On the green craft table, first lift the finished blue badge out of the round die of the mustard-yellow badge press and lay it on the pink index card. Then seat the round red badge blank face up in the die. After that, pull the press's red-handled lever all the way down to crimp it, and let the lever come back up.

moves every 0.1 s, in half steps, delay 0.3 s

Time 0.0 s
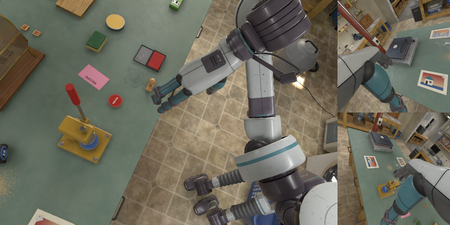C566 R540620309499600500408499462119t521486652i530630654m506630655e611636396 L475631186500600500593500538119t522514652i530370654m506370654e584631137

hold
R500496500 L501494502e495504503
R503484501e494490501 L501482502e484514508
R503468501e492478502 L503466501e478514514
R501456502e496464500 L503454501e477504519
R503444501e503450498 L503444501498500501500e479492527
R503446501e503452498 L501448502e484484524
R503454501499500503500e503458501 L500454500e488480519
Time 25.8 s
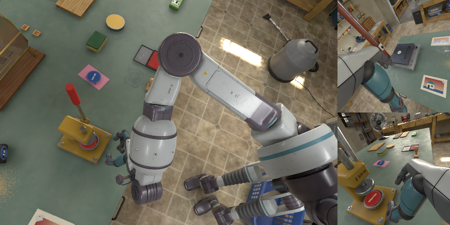C566 R493726294432570521530500595033t523521638i524595639m508554593e537628345 L475600186500600500593500538119t522514652i530370654m506370654e573622152

hold
hold
Rt509504502i500509503m500500504
Rt534519504i503537505m499506529
Rt557543494i509563493m497552560
Rt555564476i519567477m496617540
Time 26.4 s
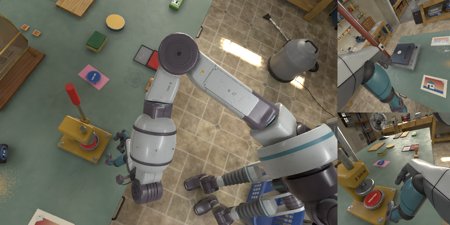C566 R493726295432570521530500595033t523521638i524595639m508554593e537634348 L475600186500600500593500538119t522514652i530370654m506370654e573622152

Rt530567466i518543475m498623499
Rt508546472i513520480m505579471
Rt499519488i506506491m504532473
Rt496508496m503512487
hold
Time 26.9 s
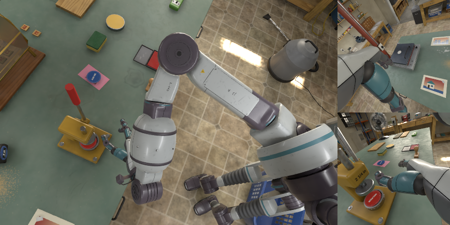C566 R493726295432570521530500595063t593584621i541674624m504662648e537634348 L475600186500600500593500538119t522514652i530370654m506370654e573622152

R498500501t498503498i501504495
R495492510497488502500t499501499e515474517
R490482522494474506500e533450538
R489474532491464508500e555456570
R490472534489462509500 L504496502
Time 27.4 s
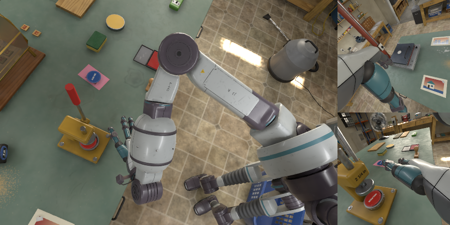C566 R493726295432570521530500595058t589608607i546678619m508694621e537634348 L475600186500600500593500538119t522514652i530370654m506370654e573622152

R490472537489464509500
R489470535489464509500
R488470531489466509500
R491470527489468509500
R492468526489472509500
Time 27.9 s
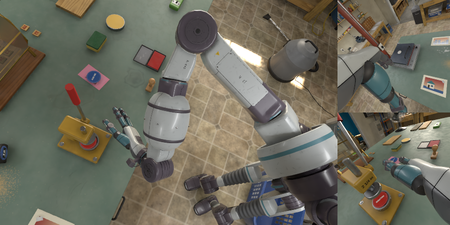C566 R490721300426567499505507600059t589608607i547681615m508694621e551627366 L476600186500600500592500538119t522514652i530370654m506370654e573622152

R495470522489476509500
R495472519491480508500
R496474517491480508500
R495470515489480509500
R494462518488480512500
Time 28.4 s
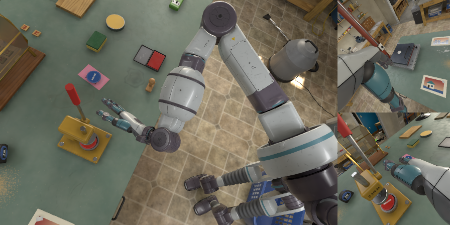C566 R488712306426560470475516595059t589608607i547681615m508694621e579644393 L475600186500600500593500538119t522514652i530370654m506370654e573622152

R494454520487480513500
R493440523483480515500
R493422523479478520500
R493408523477478524500
R493400519476480526500
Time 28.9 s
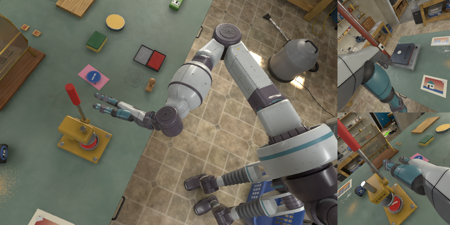C566 R486703309429552452457521588059t589608607i547681615m508694621e603677402 L475600186500600500593500538119t522514652i530370654m506370654e573622152

R494402513476478526500
R497412514480474524500
R497424518483470522500e540512501
R499434522485468521500
R502442522487466517500
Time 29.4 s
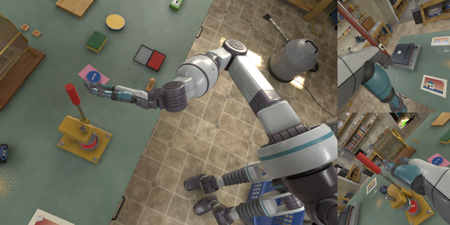C566 R485680313433529431437526573059t589608607i547681615m508694621e620695401 L475600186500600500593500538119t522514652i530370654m506370654e573622152

R503452524488466515500
R499456522490466513500
R494462520491468512500e502470511
R489464516492470510500e482504497
R480468510492468510500e457528484
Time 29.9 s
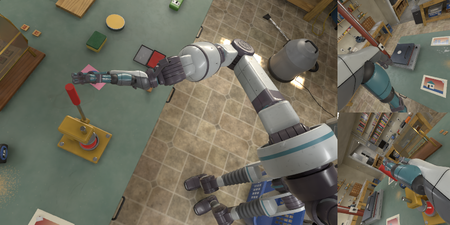C566 R486663316453511412415521548059t589608607i547681615m508694621e628693403 L475600186500600500593500538119t522514652i530370654m506370654e573622152

R471474502490464511500
R464484494490464511500
R460494489492466510500
R449498475494472509500
R434500461496482505500
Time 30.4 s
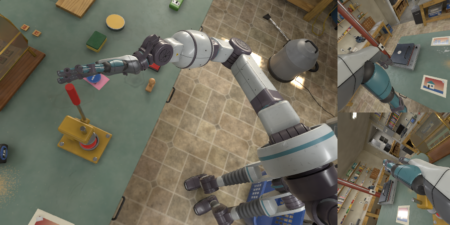C566 R483654318480501402403515520059t589608607i547681615m508694621e621693402 L476600186499600500593500538119t522514652i530370654m506370654e573622152

R425504450497492502500
R422506445e426444491
R430506447e436436495
R445504452
R473504460
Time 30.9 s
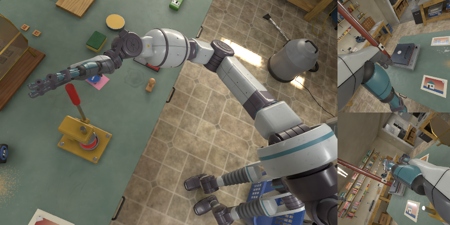C566 R470653311501495400400510498059t589608607i547681615m508694621e599692396 L475600186500600500593500538119t522514652i530370654m506370654e573622152

R506504464e497496499
R536500466500502500500e522504510
R557494467501502502500e538506516
R577496462502502503500t499501500e546524514
R593502457503502505500e557540512
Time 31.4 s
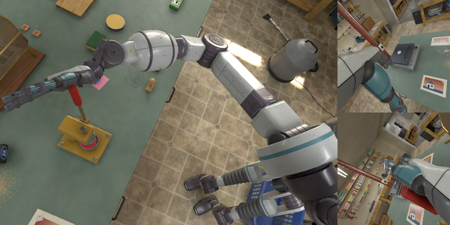C566 R459653301502495400400510498060t589608607i547681615m508694621e588683394 L475600186500600500593500538119t522514652i530370654m506370654e573622152

R603514453504502507500e564542512
R604524452504502507500e567532513
R603536453503500505500t500499501e570534511
R598548454501500506500e568536507
R591560458502500508500e568540503
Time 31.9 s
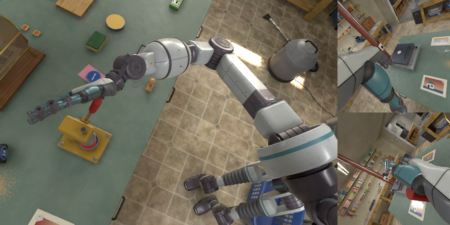C566 R478654292501497400400506499059t588609607i547681615m508694621e600690397 L475600186500600500593500538119t522514652i530370654m506370654e573622152

R584572460e567544499
R574582464501500506500e566554490
R569592467501500506500t500500499e568566481
R558590472500500504500
R543584478499500503500
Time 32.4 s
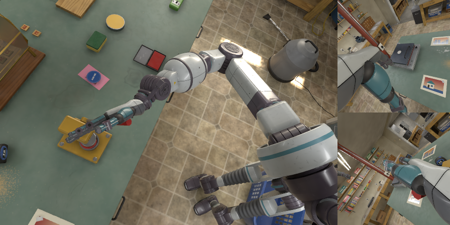C566 R499664283501500400400501499059t588608607i547681615m508694621e617699399 L475600186500600500593500538119t522514652i530370654m506370654e573622152

R528572485499500503500
R519560488
R514550492497500502500
R510544494
R507534496497502499500
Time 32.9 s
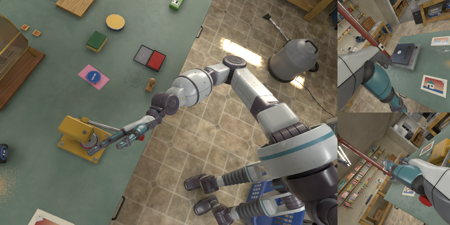C566 R513687276501503400400496499059t588608607i547681615m508694621e630714393 L475600186500600500593500538119t522514652i530370654m506370654e573622152

hold
hold
hold
R503518498
R502508499
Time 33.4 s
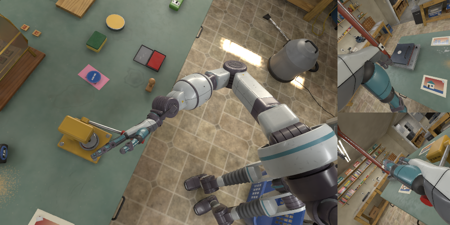C566 R515694275502509400400492497059t588608607i547681615m508694621e633717391 L476600186499600500593500538119t522514652i530370654m506370654e573622152

R498488501479504492500
R492464502479504492500e501510494
R485440507483504492500
R474424511488502491500
R461412517489502493500
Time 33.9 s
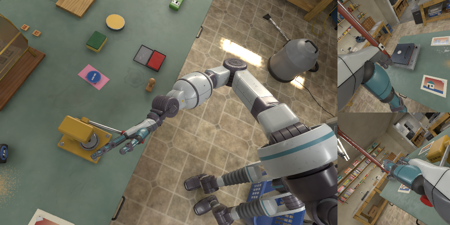C566 R515694275502510401400493497059t588608607i547681615m508694621e632715393 L476600186500600500593500538119t522514652i530370654m506370654e573622152

R448410523490502492500
R439414526491502494500
R429422530491502494500e440458506
R422432534493502493500
R414442536493502493500
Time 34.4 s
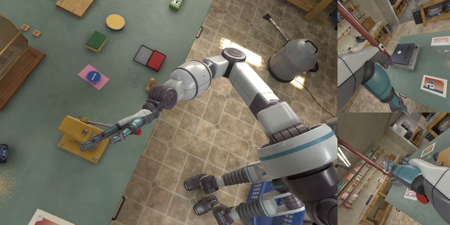C566 R506673279502503400400499498059t588608607i547681615m508694621e622702398 L476600186500600500593500538119t522514652i530370654m506370654e573622152

R408452538493502493500t499501500
R403466541494502494500
R400480543494504494500
R405492540494504494500t501500500
R417502533495504496500
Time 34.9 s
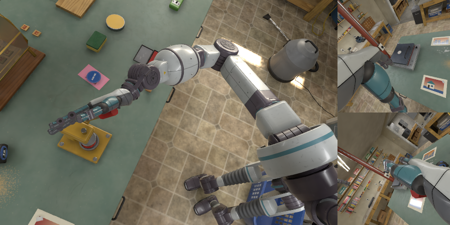C566 R486655288502499400400505498059t588608606i547681615m508694621e605692398 L475600186500600500593500538119t522514652i530370654m506370654e573622152

R435508524497504495500e464486487
R452510518t500500501e476490491
R469508519e490498495
R486508527e502508499
R510504536e523514507
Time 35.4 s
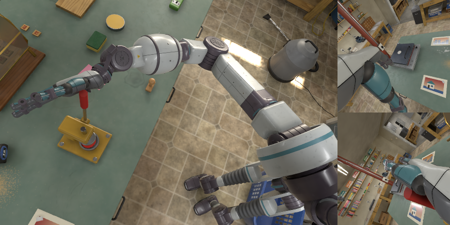C566 R465652297503496400400509497059t589608606i547681615m508694621e591687394 L475600186500600500593500538119t522514652i530370654m506370654e573622152

R537502541t499500500e543524513
R565498545e560548510
R584498549e572572503
R594496557t501499500
R596496561
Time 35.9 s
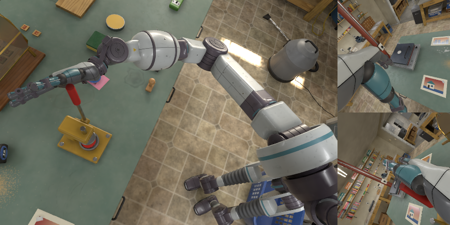C566 R462653306501496400401510498059t588609607i547681615m508694621e592689394 L475600186500600500593500538119t522514652i530370654m506370654e573622152

R598494560
R600492556
R600488549e577542495
R599486542e574536494
R591486533e564530493
